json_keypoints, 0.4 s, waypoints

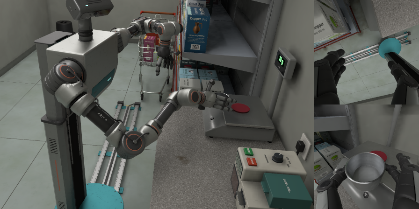R 681 155 174, 57 76 -31, 80 -60 2, 76, tips 0 -50 145, 23 78 145, 0 43 146, -23 78 145. L 327 392 186, 0 0 -100, -25 -97 0, 106, tips 0 63 145, 23 -61 146, 0 -60 146, -23 -61 146. Base. Camera 694 -1201 855, -21 85 -49, 96 27 5
{"right": {"points": [611.9, 64.3, 211.2, 642.3, 183.8, 172.8, 718.9, 126.8, 174.9], "thumb": [0.0, -50.0, 145.1], "index": [23.0, 77.8, 145.1], "middle": [0.0, 43.2, 146.3], "ring": [-23.0, 77.8, 145.1]}, "left": {"points": [327.2, 391.8, 305.7, 311.9, 331.1, 185.6, 342.8, 453.0, 185.8], "thumb": [0.0, 63.0, 144.9], "index": [23.0, -60.8, 146.3], "middle": [0.0, -60.5, 146.1], "ring": [-23.0, -61.1, 146.3]}, "base": [0.0, 0.0, 0.000]}

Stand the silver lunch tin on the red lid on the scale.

{"right": {"points": [667.8, 122.4, 208.1, 725.8, 228.7, 171.4, 780.1, 169.3, 173.5], "thumb": [0.0, -3.9, 133.2], "index": [23.0, 77.7, 145.2], "middle": [0.0, -21.6, 114.3], "ring": [-23.0, 77.7, 145.2]}, "left": {"points": [326.9, 391.9, 305.9, 311.7, 331.1, 185.8, 342.5, 452.8, 185.9], "thumb": [0.0, 62.7, 144.6], "index": [23.0, -61.4, 146.5], "middle": [0.0, -60.6, 146.0], "ring": [-23.0, -61.4, 146.4]}}
